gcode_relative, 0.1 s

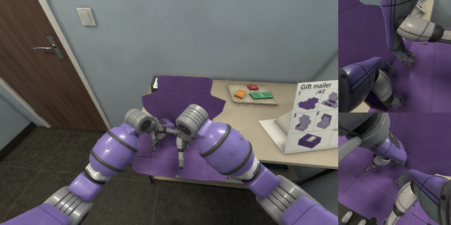R 406 -21 864, -41 0 -91, 91 -1 -41, 96, tips 17 -31 114, 21 104 125, 4 101 124, -12 91 120. L 486 47 836, 1 0 -100, -72 70 -1, 43, tips 15 -7 123, 20 -90 125, 5 -40 64, -10 -38 59. Base. Camera 148 7 1358, 70 6 -72, 9 -100 0

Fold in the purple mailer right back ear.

T1 G91 G1 X-0.1 Y0.1 Z-3.5
T1 M100 (middle) 0.0 1.7 0.6
T1 M100 (ring) -0.3 1.8 0.1
T2 G91 G1 X-0.2 Y0.3 Z2.5 A-0.3 B-0.3 C-0.1 S42.8
